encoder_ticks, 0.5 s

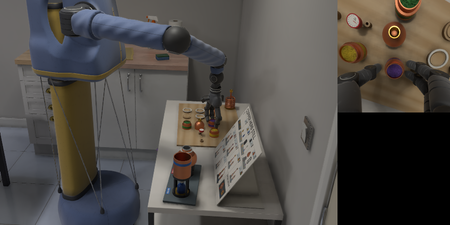R joints 91 15 -116 93 -65 -1 43, 742 24 39, 0 0 -100, -57 82 0, 63, tips 0 -43 177, 15 42 178, -15 42 178. Torso joints 784. Base. Camera 1087 -1845 994, -28 86 -43, 95 32 2
3084,2215,732,3108,1313,2041,2538,63,0,-43,177,15,42,178,-15,42,178,784,0,0,2048

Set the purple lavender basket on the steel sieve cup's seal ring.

3081,2213,732,3104,1314,2041,2537,63,0,-44,177,15,42,178,-15,41,178,784,0,0,2048
